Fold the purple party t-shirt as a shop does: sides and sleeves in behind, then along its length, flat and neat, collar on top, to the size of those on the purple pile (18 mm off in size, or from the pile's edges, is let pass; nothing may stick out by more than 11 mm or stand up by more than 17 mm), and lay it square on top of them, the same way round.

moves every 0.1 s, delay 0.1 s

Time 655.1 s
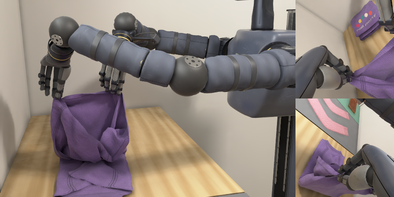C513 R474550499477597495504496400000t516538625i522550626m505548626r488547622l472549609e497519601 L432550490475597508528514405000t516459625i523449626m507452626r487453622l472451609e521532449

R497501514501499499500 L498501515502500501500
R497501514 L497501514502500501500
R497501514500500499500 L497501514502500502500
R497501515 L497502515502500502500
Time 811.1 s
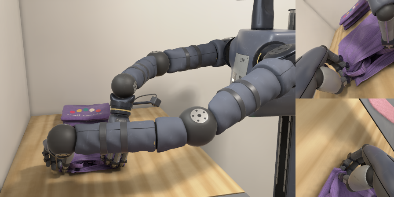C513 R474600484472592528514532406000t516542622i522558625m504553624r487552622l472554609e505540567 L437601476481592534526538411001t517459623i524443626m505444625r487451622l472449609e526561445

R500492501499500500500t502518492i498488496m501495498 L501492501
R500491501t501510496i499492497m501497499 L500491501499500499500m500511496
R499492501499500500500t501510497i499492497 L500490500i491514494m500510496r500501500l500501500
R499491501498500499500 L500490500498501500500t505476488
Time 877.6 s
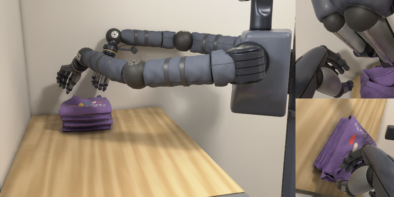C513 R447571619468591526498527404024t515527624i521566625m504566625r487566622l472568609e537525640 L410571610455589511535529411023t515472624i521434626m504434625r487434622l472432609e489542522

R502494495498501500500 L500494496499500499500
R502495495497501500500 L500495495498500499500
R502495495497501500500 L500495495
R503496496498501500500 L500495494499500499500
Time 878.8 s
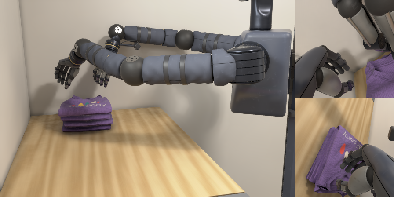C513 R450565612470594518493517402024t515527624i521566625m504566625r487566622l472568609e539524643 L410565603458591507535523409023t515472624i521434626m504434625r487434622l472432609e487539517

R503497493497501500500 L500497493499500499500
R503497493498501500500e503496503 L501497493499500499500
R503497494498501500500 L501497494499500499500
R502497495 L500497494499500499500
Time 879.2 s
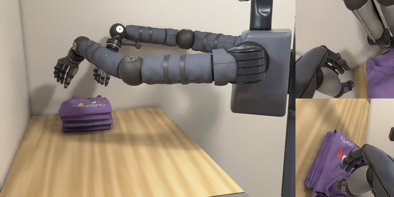C513 R452563609470594516491514401024t515527624i521566625m504566625r487566622l472568609e540523645 L411563600460591505536521409023t515472624i521434626m504434625r487434622l472432609e486538515

R502499496499500500500 L500498496
R501499498499500500500 L500499497
R501500499
hold
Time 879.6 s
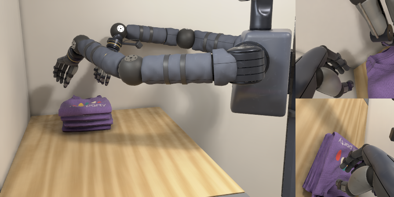C513 R452563608470594514491512401024t515527624i521566625m504566625r487566622l472568609e540523645 L411563598460592505536520409023t515472624i521434626m504434625r487434622l472432609e486538513

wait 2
Rt504502500i500504501m500501500
Rt527513498i501524501m499513504r500506501l500501500
Rt546532485i503549492m499538505r498527502l497511500
Rt544549469i504558480m500563492r496555493l493525496
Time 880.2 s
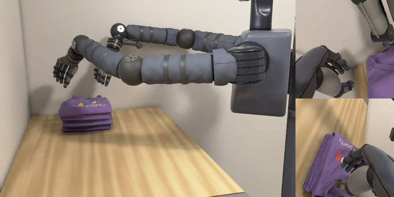C513 R452563607470594514491512401027t525531625i522575627m504570627r487568622l472568609e540523646 L411563598460592505536520409023t515472624i521434626m504434625r487434622l472432609e486538513

Rt519556458i504549473m501568474r496564478l490541485
Rt495546463l492538481
Rt486527479i501511490l496523484
Rt493509492i500504496m500506493r499509491l499509492
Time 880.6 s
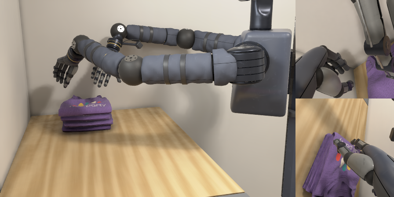C513 R452563607470594514491512401035t567593581i526640601m504647609r483636606l462611597e540523646 L411563598460592505536520409023t515472624i521434626m504434625r487434622l472432609e486538513

Rt494503500l499505495
R499500500500501499500m500502498l499504495 L501499498
R499499498500503498500i500501498 L501498494
R498499496499506498500l500501498 L501496489500499500500
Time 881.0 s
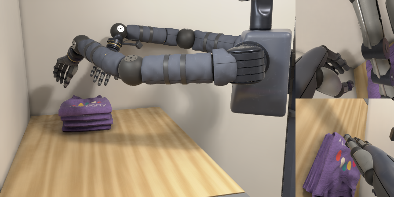C513 R452563607471595514491512401030t557604574i526644597m504653602r482645597l460622586e540523645 L411563598460592505536520409023t515472624i521434626m504434625r487434622l472432609e486538513

R496500495499508497500i501500500 L502494485
R496501494499510495500t501500500i500499501l500502497 L503492482500499500500
R495500492498512494500i500499501 L504491479
R494500492498513494500t501500500 L504491477501499499500
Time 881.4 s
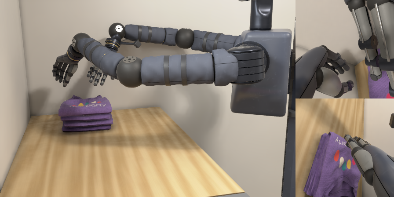C513 R451563605478596516480511403030t556604575i527644597m504653602r482645597l461621588e538522642 L412560592460592504537520409023t515472624i521434626m504434625r487434622l472432609e485538506

R494501491498513494500t499501500 L504492477501498499500
R494502491498513494500t501500500l499502497 L503492478e499496478
R494502492498513494500 L503493479500499500500
R494501492499512495500t501500500 L504493479501498500500
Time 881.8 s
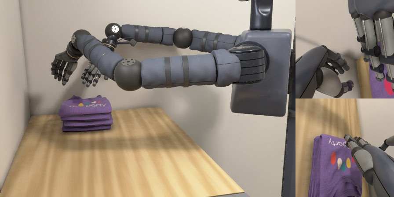C513 R449564602490598516462511408030t556604574i527643597m504653602r482645597l461621588e535521637 L413557583461592504539521410023t515472624i521434626m504434625r487434622l472432609e484538496

R494502491499512494500t497501500 L504495478
R494502491498513494500t498501500 L503496478
R494502491498513494500 L503497479500499499500
R494503491498513497500 L503498480500498500500
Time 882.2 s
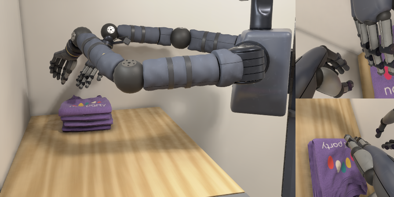C513 R447565598502599514447513417030t556604574i527643597m504653602r482645597l460621588e532521629 L415554573460592505540522411023t515472624i521434626m504434625r487434622l472432609e485538486

R495504491497512502500t501500500 L503499481501498500500
R495504492495511506500e509498519 L503500481
R496505492495510508500t501500500 L504500481500499500500
R496506491495510509500t499500500 L503500481500498500500
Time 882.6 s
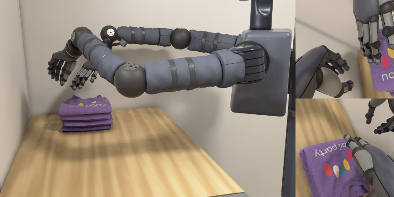C513 R444566594504600509432509427030t557603574i527643597m504653602r482645597l460621588e533521630 L416554565461592505543523412023t515472624i521434626m504434625r487434622l472432609e487539478

R496508490495511509500t499500500 L503500481
R496509490494511509500t499500500 L503500481501499499500
R496510490494511508500 L503501481501499499500
R496511490495510508500 L503501481501498500500e506498482
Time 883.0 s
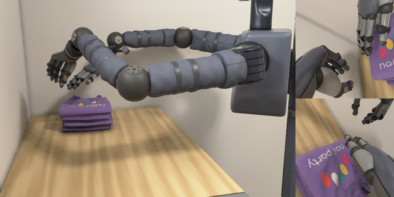C513 R442569589491600501421494439030t556604574i527643597m504653602r482645597l460621588e536521638 L418554556461592504545523414023t515472624i521434626m504434625r487434622l472432609e489540471

R496512489495510509500 L503501481
R496513489495511509500 L502501482500499500500
R496514489495511508500 L503502483500499499500
R496515489495511508500 L503502483501498499500
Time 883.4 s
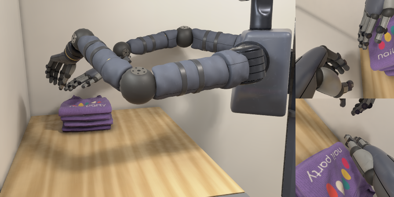C513 R440575585479598496414479453030t555604574i527643597m504653602r482645597l460621588e537520640 L419555548460592504546524415023t515472624i521434626m504434625r487434622l472432609e492540463

R496517488495511508500e497510497 L502502482501498500500
R496517487495510508500 L502503483
R495517488494511509500 L503504484500499500500
R495515489495510509500 L502504485
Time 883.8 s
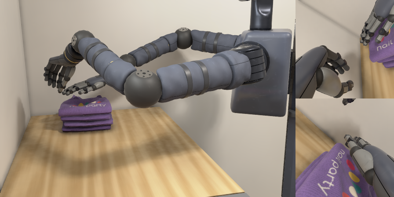C513 R438582579467594493411466469030t555604574i527643597m504653602r482645597l460621588e536524639 L420556541461592505548525416023t515472624i521434626m504434625r487434622l472432609e495541457

R496514490496509508500 L502504487501499500500
R496511492497507506500 L502503490501499500500
R497508495498505504500 L501502493
R498504498499503503500 L501501496
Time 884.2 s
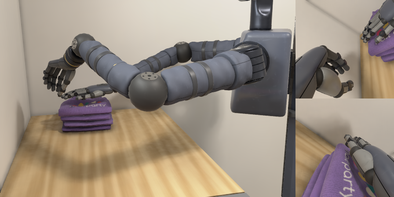C513 R436587575456589492412455483030t555604574i527643597m504653602r482645597l460621588e535538638 L421557535461592505550526417023t515472624i521434626m504434625r487434622l472432609e498542452

hold
L500500500500499500500
R501500499500500500500
hold
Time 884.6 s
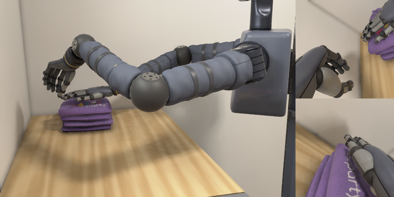C513 R435588574453588492413453486030t555604574i527643597m504653602r482645597l460621588e535541637 L421558534461592505550526417023t515472624i521434626m504434625r487434622l472432609e498542452

R500500500
R500501500
R500503500
R500505500
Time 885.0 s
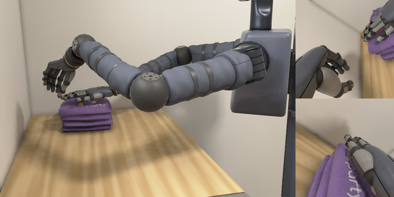C513 R435589574453588492413453486030t555604574i527643597m504653602r482645597l460621588e535542637 L421558534461592504551526418023t515472624i521434626m504434625r487434622l472432609e498542452

R500506500
R500506500
R500505501
R501505501
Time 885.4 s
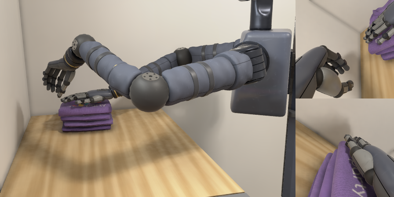C513 R435591574453588492413453486030t555604574i527643597m504653602r482645597l460621587e535543636 L421558534461592504550526418023t515472624i521434626m504434625r487434622l472432609e498542452

R501506500
R500506500
R500505500l500502497e499501498
R500505500e499501498
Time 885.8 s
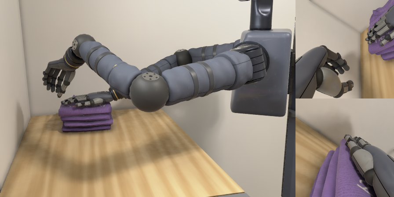C513 R435594574453588492413453486030t555604574i527643597m504653602r482645597l460621587e535545636 L421558534461592504550526418023t515472624i521434626m504434625r487434622l472432609e498542452

R500505500e500502499
R500506500l499502498
R500506500
R501506500l499502497
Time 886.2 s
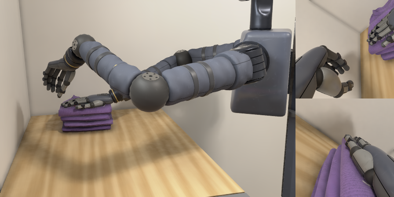C513 R435596574453588492413453486030t555604574i527643597m504653602r482645597l460622586e535546636 L421558534461592504550526418023t515472624i521434626m504434625r487434622l472432609e498542452

R501506500l500502498 L501499500
R500505501l500500499
R500505500l500499501
R500505500
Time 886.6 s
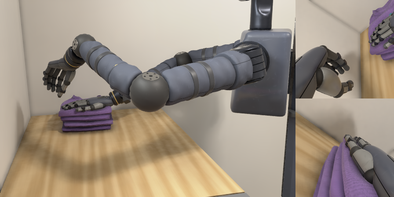C513 R435599574453588492413453486030t555604574i527643597m504653602r482645597l460623585e536548635 L421558534461592504550526418023t515472624i521434626m504434625r487434622l472432609e498542452

R500505500
R500505500
R500505500
R500505500
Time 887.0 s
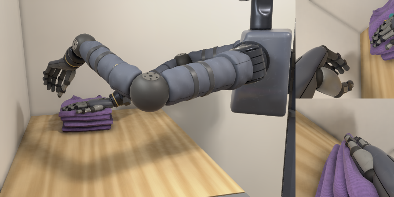C513 R435601574453588492413452486030t555604574i527644596m504654602r482645597l460623585e536550635 L421558534461592504550526418023t515472624i521434626m504434625r487434622l472432609e498542452

R500505500
R500506500r501499501
R500507500i500499501
R500508500r501499502l501500500
